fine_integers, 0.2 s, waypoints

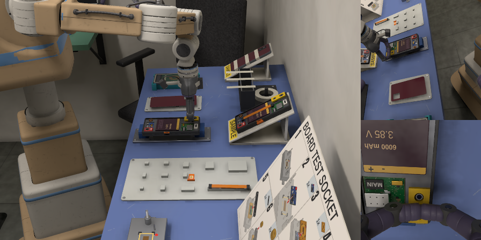R 413 -261 44, 1 -3 -100, 40 91 -2, 0, tips 0 -5 128, 0 5 129. L 297 67 301, -10 -74 -67, -83 43 -35, 126, tips 0 75 146, 0 -74 147. Base. Camera -22 -1456 800, 27 81 -51, 93 -35 -6
41315,-26131,4391,6465,30586,-350,0,0,-545,12845,0,476,12899,29699,6672,30150,11468,-22299,9193,12610,0,7458,14601,0,-7409,14653,0,0,0

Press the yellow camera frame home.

41250,-26385,5145,6474,30595,-367,0,0,-748,12696,0,324,12600,29721,6626,30134,11466,-22308,9194,12610,0,7458,14600,0,-7410,14652,-7,-7,-3
